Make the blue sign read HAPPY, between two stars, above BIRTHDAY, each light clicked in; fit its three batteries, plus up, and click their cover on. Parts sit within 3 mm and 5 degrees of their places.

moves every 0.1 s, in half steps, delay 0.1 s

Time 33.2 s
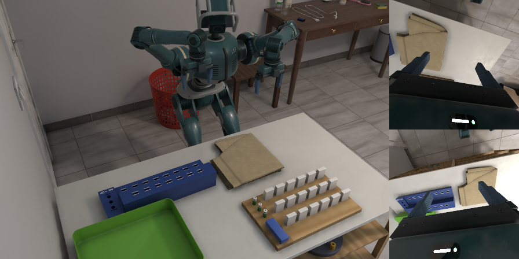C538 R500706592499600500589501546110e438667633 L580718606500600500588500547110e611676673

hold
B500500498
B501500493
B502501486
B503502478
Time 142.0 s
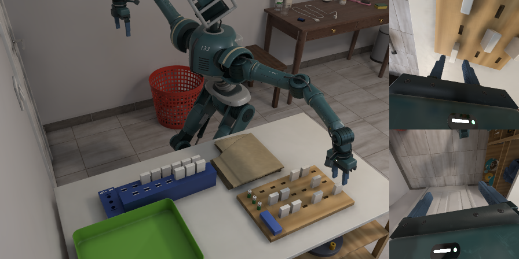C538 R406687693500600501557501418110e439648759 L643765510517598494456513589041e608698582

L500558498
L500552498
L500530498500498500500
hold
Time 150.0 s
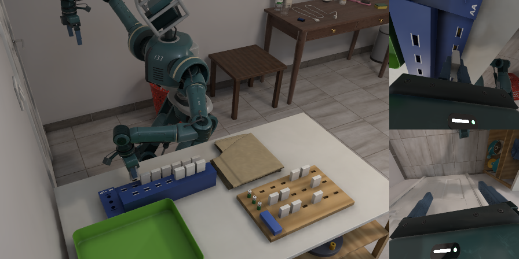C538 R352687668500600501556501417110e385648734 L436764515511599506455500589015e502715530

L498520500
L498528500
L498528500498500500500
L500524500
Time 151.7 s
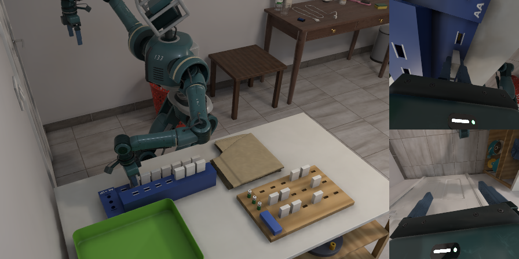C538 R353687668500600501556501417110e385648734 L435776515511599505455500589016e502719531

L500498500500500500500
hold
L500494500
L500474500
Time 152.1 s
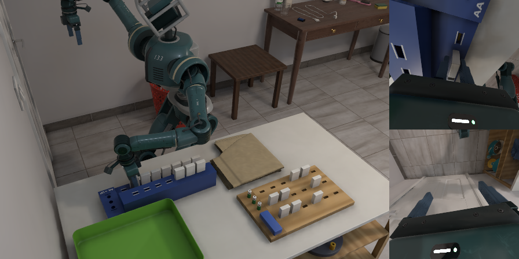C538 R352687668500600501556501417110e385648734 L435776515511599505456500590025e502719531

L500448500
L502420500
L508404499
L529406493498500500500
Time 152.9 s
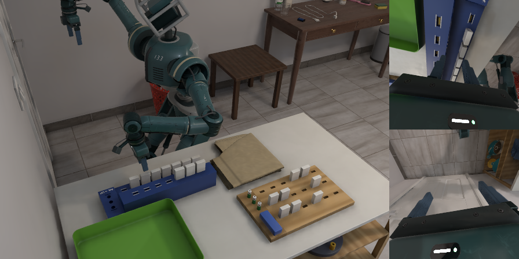C538 R352687668500600501556501417110e385648734 L450748512511599503455502589041e511709531

L603502474498500500500
L603504474496500501500
L605504474496500501500
L607504471496500501500
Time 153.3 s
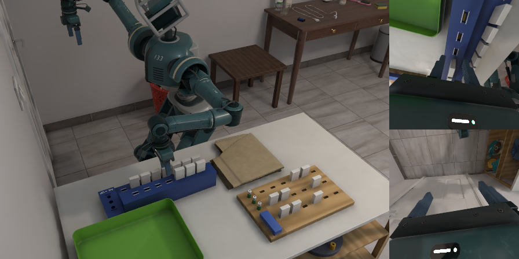C538 R352687668500600501556501417110e385648734 L473749506510600501455503589041e531703538

L605504474
L605504474498500500500e556472548
L603504474496500503500
L603504474496500503500
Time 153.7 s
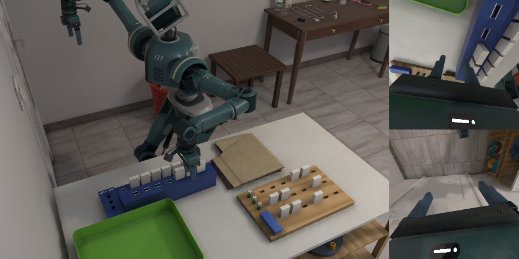C538 R352687668500600501556501417110e385648734 L493750501509600499455505589041e546695549

L605504474496500501500
L605504472
L605504474496500501500
L605504474e521496529
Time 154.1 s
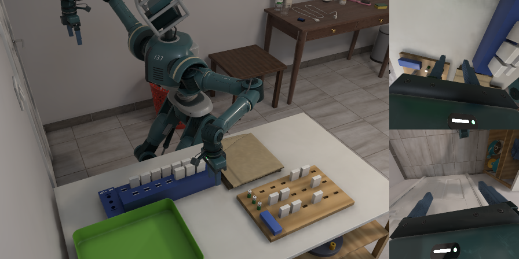C538 R352687668500600501556501417110e385648734 L519751494508600497455506589041e554690558

L603502474496500501500
L605504474496500501500
L605504474496500501500
L605504474496502501500
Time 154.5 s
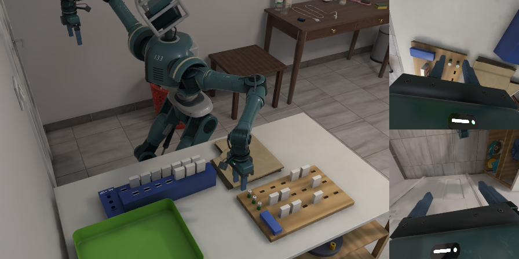C538 R352687668500600501556501417110e385648734 L542752489507600494455508589041e558689564

L603504474
L605504472496500501500e494516487
L603506472e489526479
L595512475496500501500
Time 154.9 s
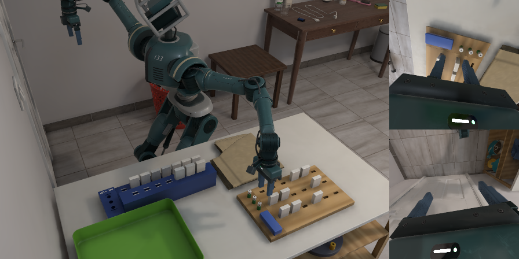C538 R352687668500600501556501417110e385648734 L565752483505600492456510589041e557691563

L589520476
L560534483498500498500
L527546492
L508534497
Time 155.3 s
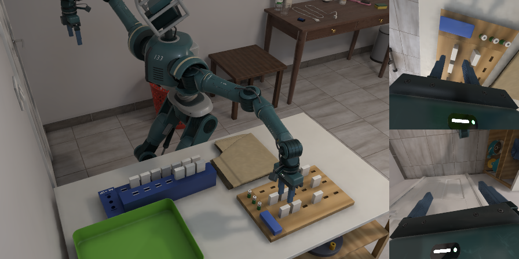C538 R352687668500600501556501417110e385648734 L581758479505599490456511589041e552697555

L502514498
hold
hold
L498516502498500500500
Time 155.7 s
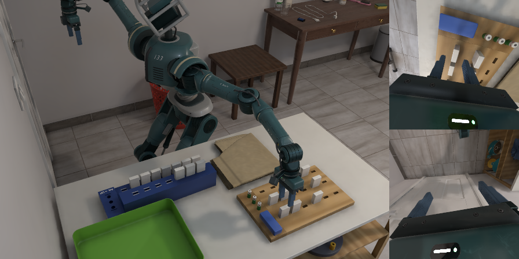C538 R352687668500600501556501417110e385648734 L582761479506599490456512589041e551699554

L501536506
L501554504
L500562500500500498500
L498556498
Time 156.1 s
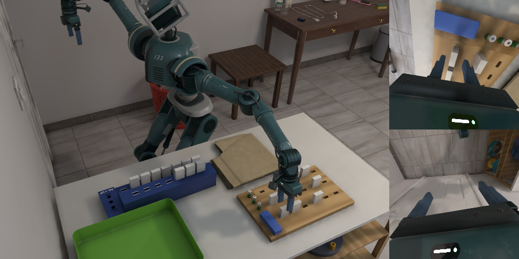C538 R352687668500600501556501417110e385648734 L582770480506599489456512589041e552701554

L500540500
L500520500
hold
hold
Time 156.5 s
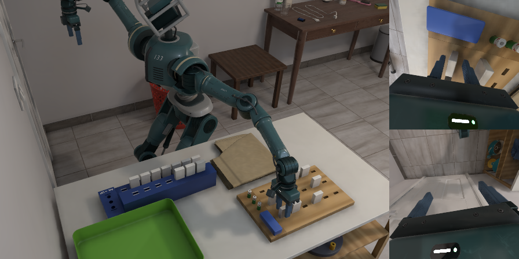C538 R352687668500600501556501417110e385648734 L582778480506599489456513589041e550704552

L500500500500500500460
hold
hold
hold
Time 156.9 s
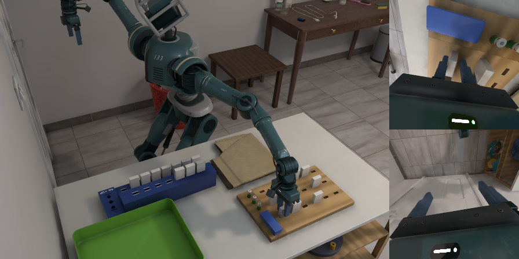C538 R352687668500600501556501417110e385648734 L582778480506599489456513589025e550704552

hold
hold
L500496500
L500476502
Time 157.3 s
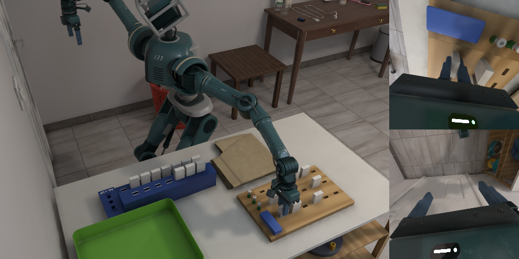C538 R352687668500600501556501417110e385648734 L582778480506599489456513589015e550704552

L500450502
L498420502e517472518
L490402502e517468522
L465408507500500502500
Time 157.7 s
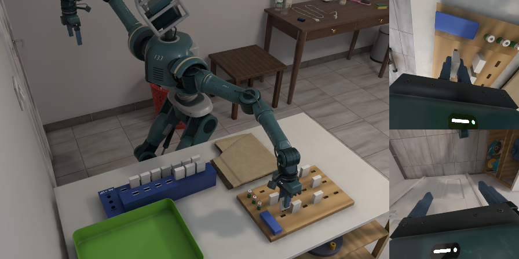C538 R352687668500600501556501417110e385648734 L582764480506599489456513589015e552700555

L435426514
L412454518502500502500
L398480520
L392496521504500501500
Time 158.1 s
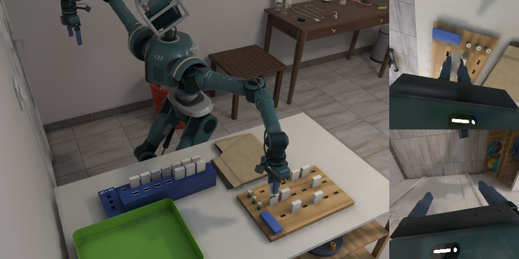C538 R352687668500600501556501417110e385648734 L566750483506599489456512589015e557692562

L390500521
L390500521503500504500e500498500
L388500521503500504500e497502496
L392500521e492502487
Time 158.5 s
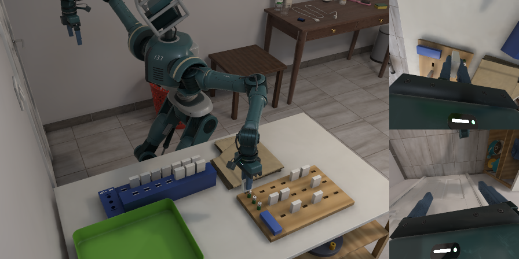C538 R352687668500600501556501417110e385648734 L542750487505599491455510589015e558689565

L392500523504500501500
L390498521
L392498521502500502500
L394500520502500502500
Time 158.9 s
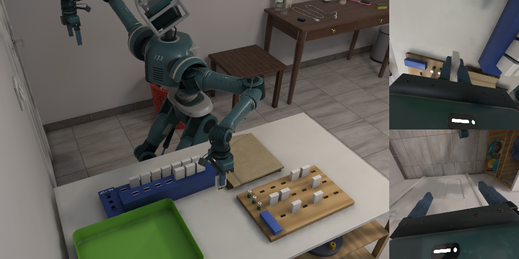C538 R352687668500600501556501417110e385648734 L518750492504600493455508589015e555689560

L392500521503500504500
L392498521
L392498521502500502500
L392498521504500501500
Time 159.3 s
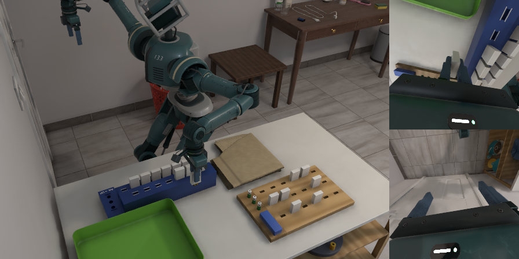C538 R352687668500600501556501417110e385648734 L495749496503600494455506589015e549692552

L392498521
L392498521502500502500
L392498521502502502500
L392498521502500502500
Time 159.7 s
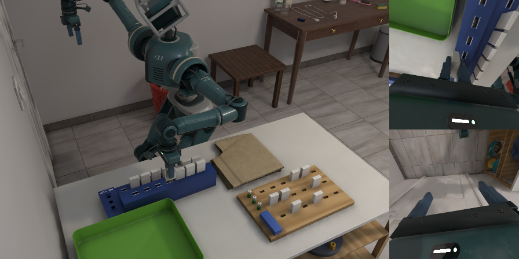C538 R352687668500600501556501417110e385648734 L471749501502600497455504589015e536700541

L392498521502500502500
L394498520502500502500e412526467
L392500521502500502500
L392504521
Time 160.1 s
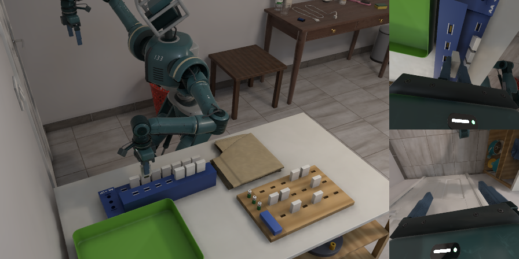C538 R352687668500600501556501417110e385648734 L447749505501600499455502589015e517708532

L398518522502500502500
L418546517
L441574511
L470578505
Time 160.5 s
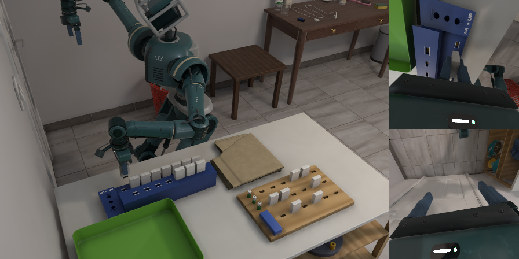C538 R352687668500600501556501417110e385648734 L426756509501600500455500589015e498713529

L492564501
L502534500
L502510500
hold
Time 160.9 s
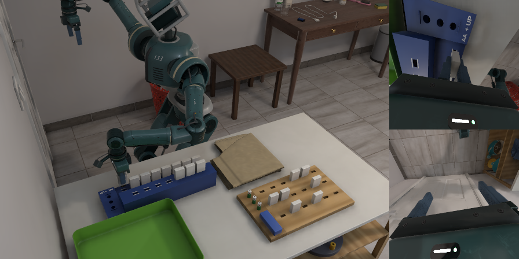C538 R352687668500600501556501417110e385648734 L424767510500600500455500589015e496718530

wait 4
L502510500
L502522500502500500500
L502524500
L500520500
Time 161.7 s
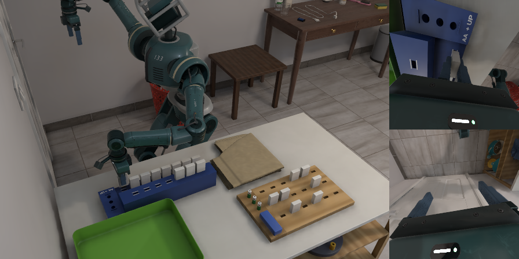C538 R352687668500600501556501417110e385648734 L425768510500600500455500589015e496718530

L500518500
L500518500
L500520500
L500524500
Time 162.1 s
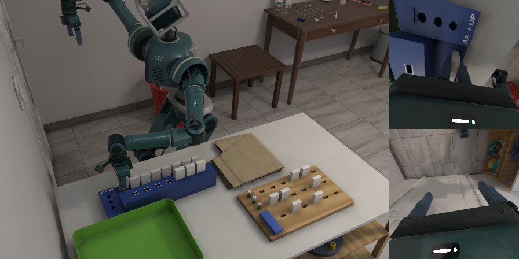C538 R352687668500600501556501417110e385648734 L425773510500600501455500589015e496720531

L500534500
L500538500
L502538500
hold
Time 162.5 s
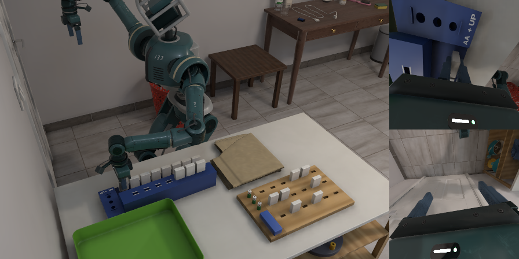C538 R353687669500600500556501417110e385648734 L424775510500600500455500589015e496720531

hold
hold
L500514500
L500502500500500500510
L500500500
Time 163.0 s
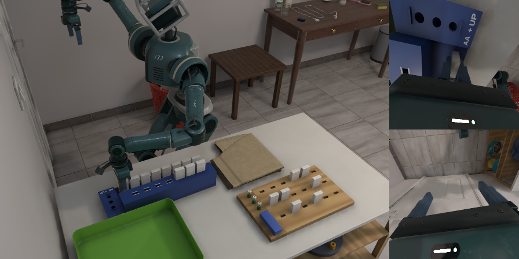C538 R353687668500600501556501417110e385648734 L424776510500600500455500589015e496721531

hold
hold
L500494500
L500474500
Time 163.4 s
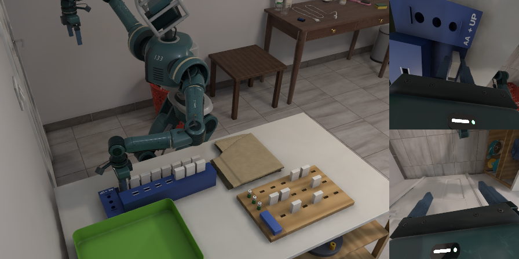C538 R352687668500600501556501417110e385648734 L424776510500600500455500589025e496721531

L500448500
L504420499
L512404498
L538408496
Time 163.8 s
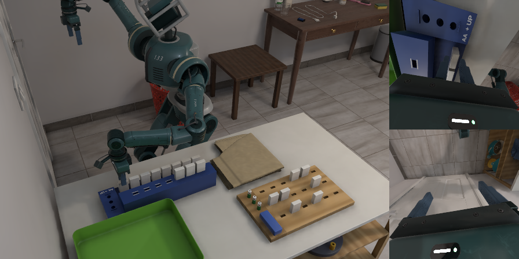C538 R352687668500600501556501417110e385648734 L425765510500600500455500589025e496717530

L568430494500500498507
L590462490
L604488490
L610500489
